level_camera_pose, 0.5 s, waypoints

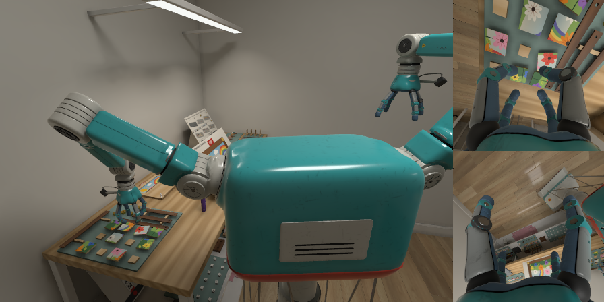R 588 190 819, 0 100 0, -100 0 0, 126, tips 0 -73 123, 72 0 123, 0 72 123, -72 0 123. L -374 532 757, 0 100 -1, -71 0 70, 49, tips 0 31 123, 31 0 123, 0 -31 123, -31 0 123. Base. Camera 654, -1 35 94, 100 4 0
R647547455500600500400500500126t500500500i500500500m500500500r500500500 L406633439500600499429500570049t500500500i500500500m500500500r500500500 B500500500

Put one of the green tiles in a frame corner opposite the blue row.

R647548455 L417646433500600499402500521049t500501500
